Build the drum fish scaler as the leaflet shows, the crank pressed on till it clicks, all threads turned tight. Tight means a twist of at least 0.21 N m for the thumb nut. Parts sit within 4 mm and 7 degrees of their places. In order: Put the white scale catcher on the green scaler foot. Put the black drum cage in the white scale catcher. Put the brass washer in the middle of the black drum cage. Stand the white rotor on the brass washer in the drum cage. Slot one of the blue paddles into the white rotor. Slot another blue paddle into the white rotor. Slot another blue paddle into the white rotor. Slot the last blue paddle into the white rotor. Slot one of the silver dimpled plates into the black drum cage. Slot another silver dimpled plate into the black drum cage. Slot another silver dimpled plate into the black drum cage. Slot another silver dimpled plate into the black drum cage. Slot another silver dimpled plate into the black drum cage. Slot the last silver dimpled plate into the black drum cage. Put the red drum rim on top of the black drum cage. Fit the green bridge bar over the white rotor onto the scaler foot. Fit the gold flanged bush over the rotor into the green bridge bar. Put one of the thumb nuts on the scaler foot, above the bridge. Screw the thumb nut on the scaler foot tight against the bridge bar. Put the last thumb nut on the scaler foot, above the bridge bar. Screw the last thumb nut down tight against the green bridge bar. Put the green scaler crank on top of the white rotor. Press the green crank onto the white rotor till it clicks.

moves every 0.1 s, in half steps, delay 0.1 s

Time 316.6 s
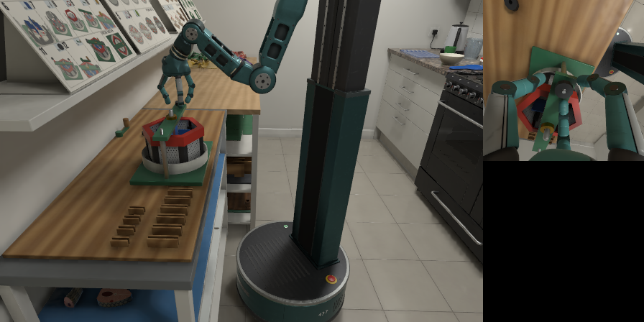C528 R449582519500600500597500477055t500460653i529517653m471517652e521562519

Rt500502500i499499500m501499500
Rt500502500i499499500m501499500
Rt500510498i492495497m508495497
Rt500502500i500500501m499500500
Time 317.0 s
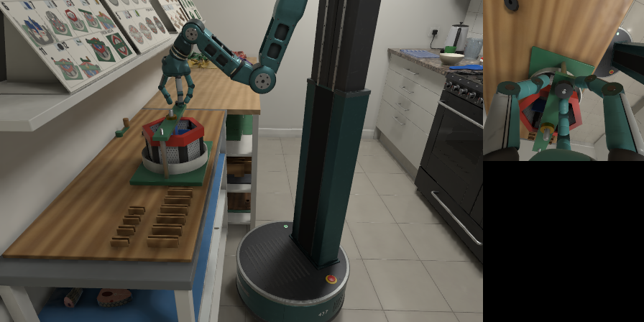C528 R449582519500600500597500477046t500466653i526515652m474515652e521562519

Rt500501500i502501501
hold
Rt500502500i498499500m500500501
Rt500505500i495497500m503498501
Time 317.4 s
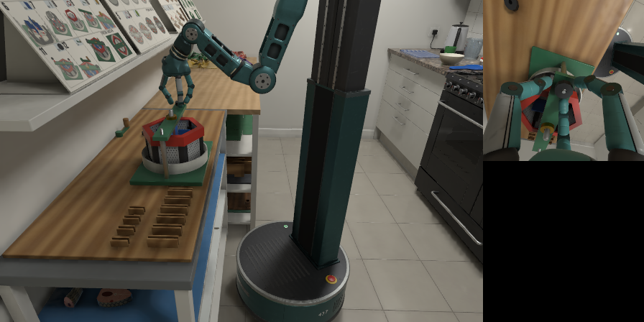C528 R449582519500600500597500477043t500469652i525515653m474515652e521562519

Rm504498500
Rt500504500i495497500m505497500
Rt500504500i495497500m505497500
Rt500504500i498499500
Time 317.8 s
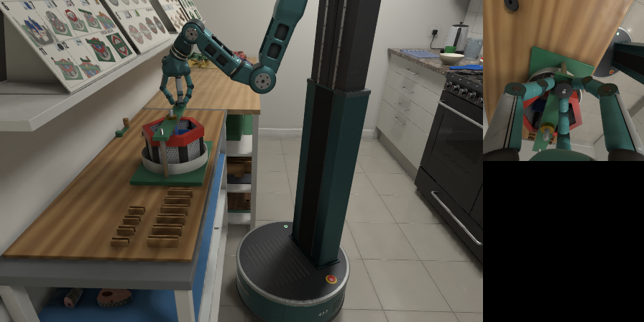C528 R449582519500600500597500477034t500474652i521512653m478513653e521562519

Rt500504500i500500499m505497500
Rt500504500i500500499m501499499
Rt500503499i494496498m505497498
Rt500511495i482490492m515491492
R500500500500502500500t500516492i476486487m522487487
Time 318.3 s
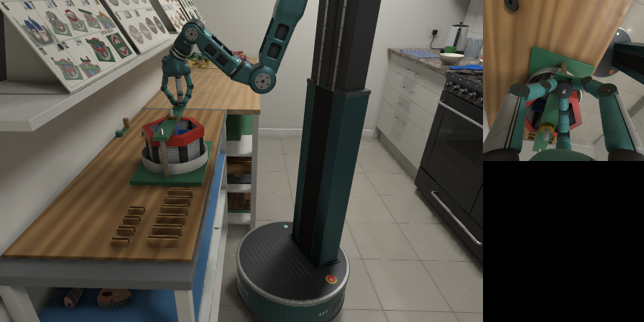C528 R449582519500600500597500477027t500479652i520511653m481511653e521562519

R500500500500514500500
R500500500500528502500t500516492
R500500500500536502500i478487487m522488487
R500498500500538500500t500518490i475486484m524486485
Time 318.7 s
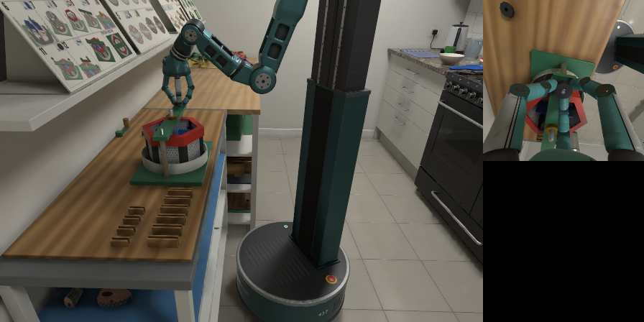C528 R449582519499600500592501460024t500480652i518510652m482510652e520561518

R500498500500538500500t500521489i473484482m527485483
R500500500500538500500t500522488i472484481m528484481
R500498500500538500500
R500498500500538500500
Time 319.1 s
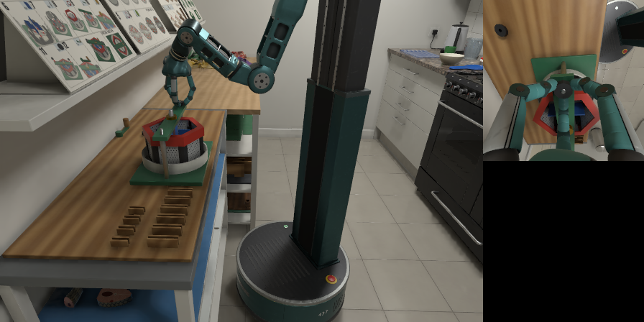C528 R449583519500600500579500439024t500480652i518510652m483510652e519561517

R500498500500538500500
R500498500500538500500
R500498500500540500500
R500498500500538498500
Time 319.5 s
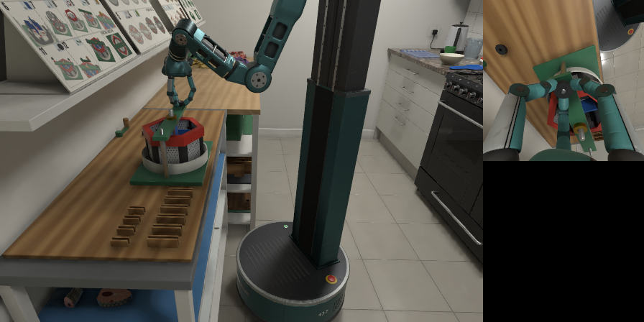C528 R449583519499600500557500418024t500480652i518510652m483510652e515559515

R500498500500526498500
hold
hold
hold
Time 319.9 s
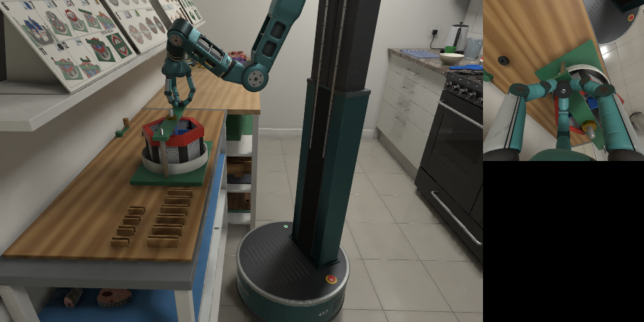C528 R449583519500600500548500412024t500479652i518510652m483510652e513559514

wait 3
R502498502
hold
hold
Rt500513494i484490491m516490491
Rt500501500i498499500m502499500
Rt500499500i501500500m499500500
Rt500499500i501501500m499501500
Rt500499499i502501499m499501499
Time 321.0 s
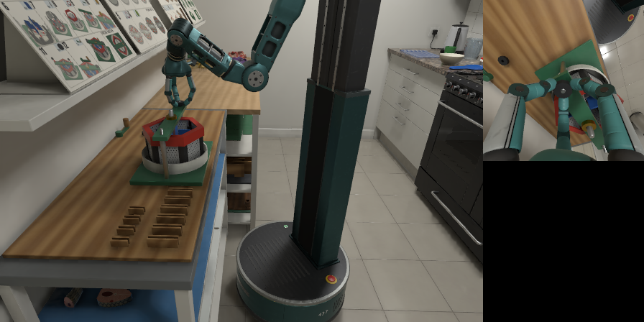C528 R449582519500600500548500412027t500477652i518511653m481511653e513559514

Rt500498499m499501499
Rt500493500i506504500m494504499
Rm493504500
Ri505503501
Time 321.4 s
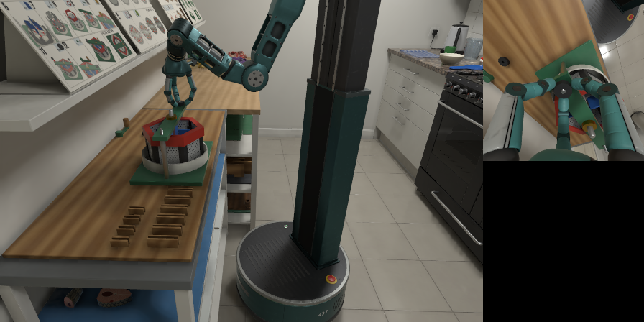C528 R449582519500600500547500412033t500474652i521512652m478513652e513559514

Rm498501500
hold
Rm501500500
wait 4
R500500498
hold
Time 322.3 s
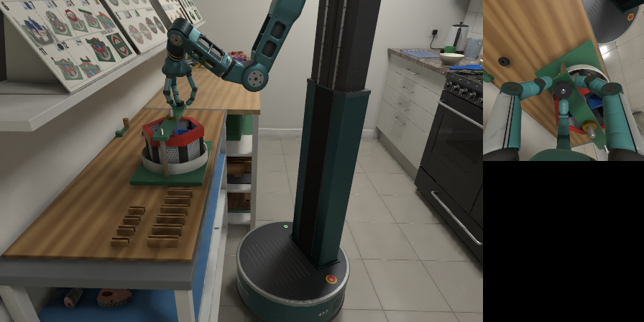C528 R449582519500600500547500412043t500470652i526515653m474515652e513559514

hold
hold
R500500500500488500500
R500500500500476500500
R500500502500470502500
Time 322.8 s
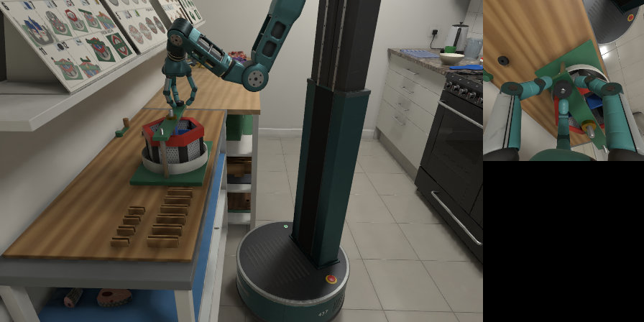C528 R449582519500600500550500414043t500470652i526515653m474515652e514559514

R500500502500470502500
R500500500500472500500
R500500500500472500500
R498500500500470500500
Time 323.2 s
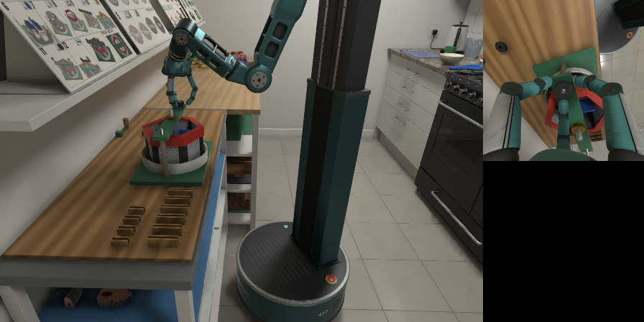C528 R449582519500600500568500426043t500470652i526515653m474515652e516560515

R500500500500472500500
R500500500500484500500
hold
hold
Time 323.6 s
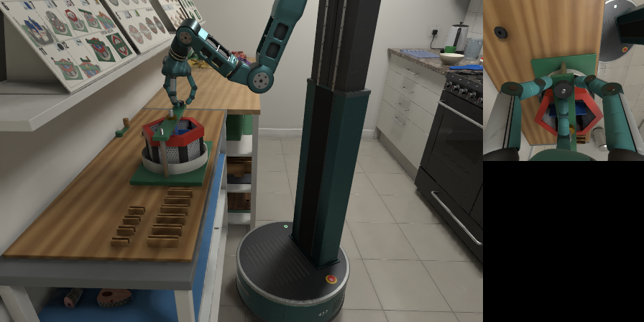C528 R449582519500600500580500440043t500470652i526515653m474515652e518561516

Rt500502500i497498500m502499500
Rt500504500i495497500m504498500
Rt500504500
Rt500504500i495497499m504498500
Rt500504500i495497499m504498500
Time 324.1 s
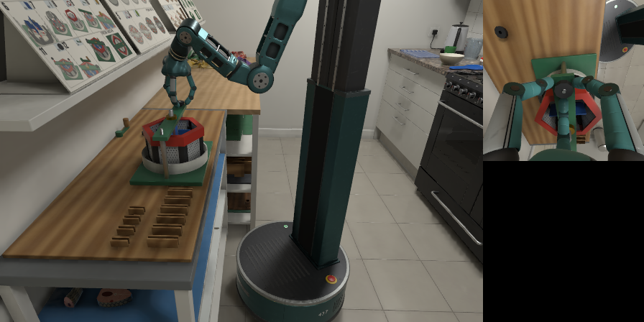C528 R449582519500600500580500440036t500473652i522513653m477514652e518561516

Rt500504500i495497500m504498500
Rt500504500i501500500m504498500
Rt500499500i501500500m504498500
Rt500499500m501499500
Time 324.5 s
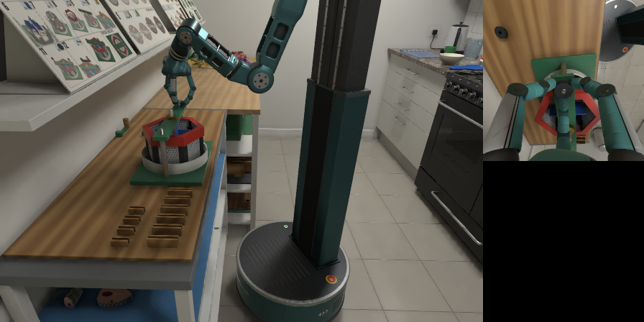C528 R449582519500600500580500440029t500477653i520512653m481511652e518561516

R500500500500498500500t500510496i485492494m511494495
Rt500517493i478487488m519489489
Rt500515494i480489490m517490491
R500500500500504500500t500516492i478488487m520489488
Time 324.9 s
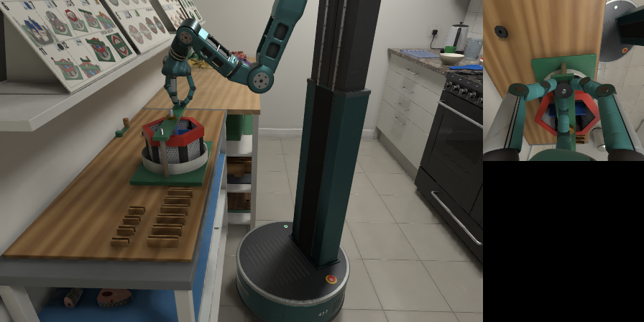C528 R449582519500600500581500441025t500479652i518510652m482510652e518561516

R500500500500516500500t500518491i475486485m523487486
R500500500500530500500
R500500498500538500500t500519491i474485484m525486484
R500500498500540500500t500521489i471484481m528484481
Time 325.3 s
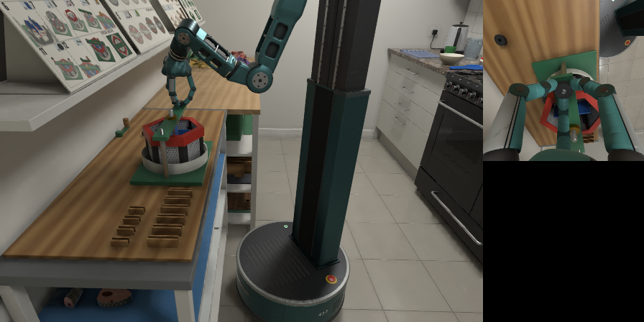C528 R449582519500600500568500427024t500480651i518510652m482510652e516560515

R498498498500540500500t500524487i468482478m530482478
R498498498500540500500t500525486i467482476m532482476
R498500500500526500500
Ri468482477m531482477
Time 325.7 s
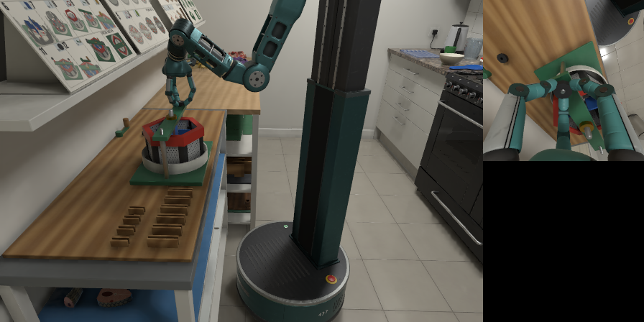C528 R449583519500600500550500413023t500479652i517510652m483510651e514559514

R498498502
R498498502500504502500
hold
hold
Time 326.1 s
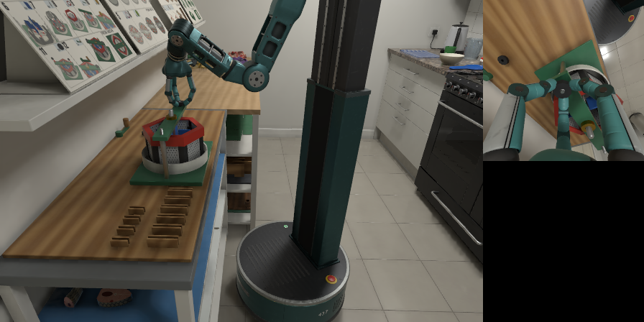C528 R449583519500600500549500413023t500478652i517510652m483510651e514559514

Rt500520490i475487484m523486485
Rt500507497i491495496m508495496
Rt500499500i501500500m499500500
Rt500499500
Rt500499500i501501500m499501500
R498500502t500498500i501501500m499501500
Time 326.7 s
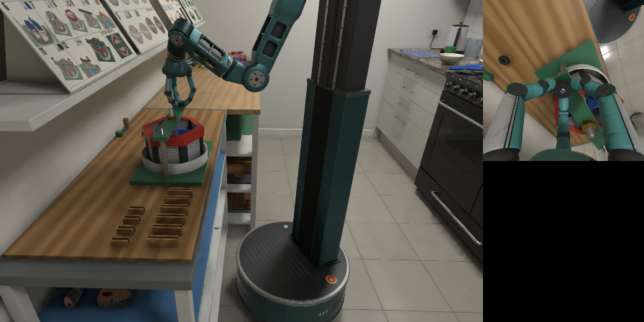C528 R449582519499600500548500412028t500476652i519511652m481511652e514559514

Rt500494500i506503500m495503500
Ri508504499m493504500
hold
Ri503502500
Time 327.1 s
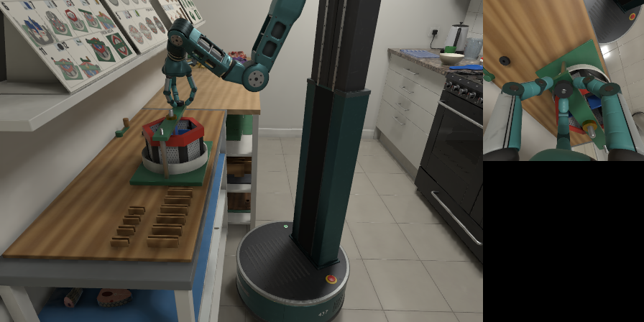C528 R449582519499600500548500412042t500471652i525515652m475514652e514559514

hold
hold
R500480500t500496500i502501500m497502500
R498462502
R488470518500492500500
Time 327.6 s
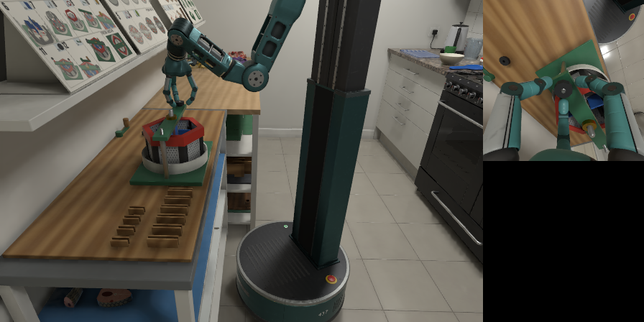C528 R449579519499600500548501412046t500468652i527516652m473516652e512558514

R476492534502486500500
R471508538502484502500
R470518536502482504500
R468532536502478504500
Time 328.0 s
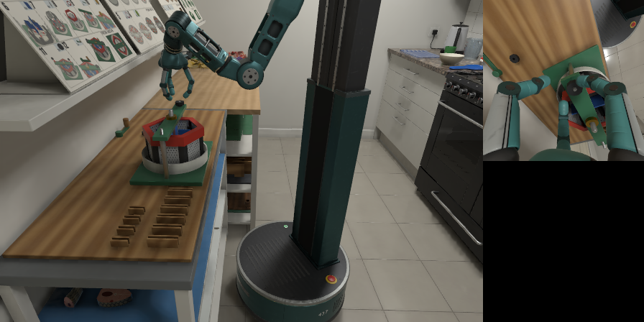C528 R445578525499600501555501416050t500466652i528516652m471517652e510557516

R462546536502476504500
R452560537504472506500
R444572539504468508500
R438578537504468506500
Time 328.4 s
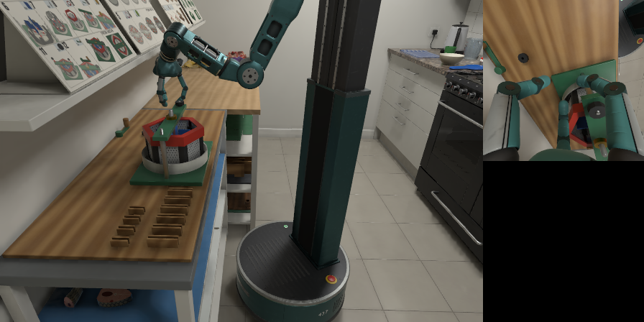C528 R435589534495600502571505430050t500466652i528516652m471517652e511558521

R436580533504468506500
R432578531504468506500
R432578531502468504500
R432568529502470502500
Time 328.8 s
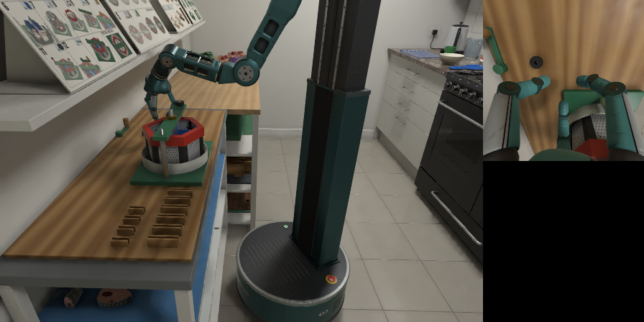C528 R423604541493600503584508447050t500466652i528516652m471517652e507556524

R432558525502474500500
R442540519500478500500
R458524515500484498500
R478512508
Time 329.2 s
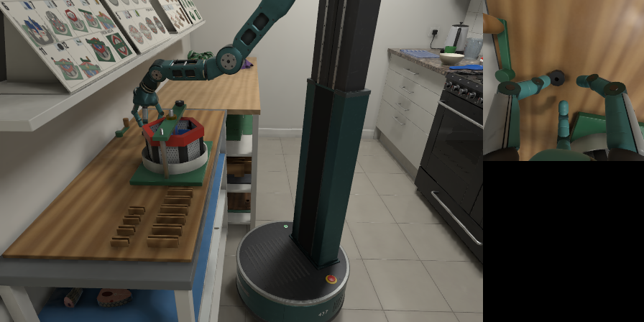C528 R409617546493600502593507464050t500466652i528516652m471517652e493546528

hold
hold
hold
R500508500500498502500t500502500i498499500m502499500
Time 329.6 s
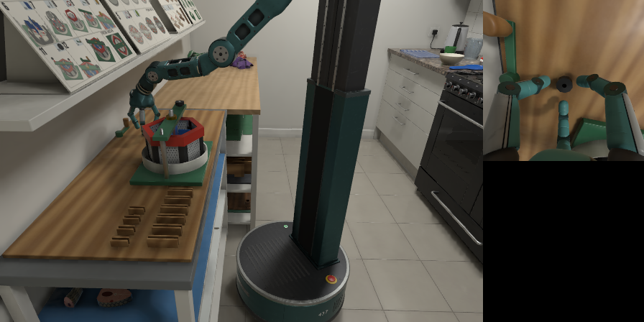C528 R406618547494600502594506467050t500466652i528516652m471517652e489542530

R500518500t500504500i496498500m504498500
R500522500
R500518500t500504500i496498500m503498500
R500510500t500504500i496498500m503498500
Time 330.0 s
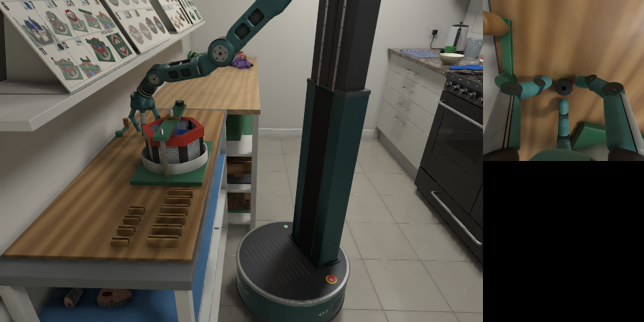C528 R406621547493600502594507468044t500470652i526515652m474515652e488542530

R500502500t500504500m503498500
Rt500504500i496498500m503498500
Rt500504500i496498500m503498500
Rt500504500m503498500
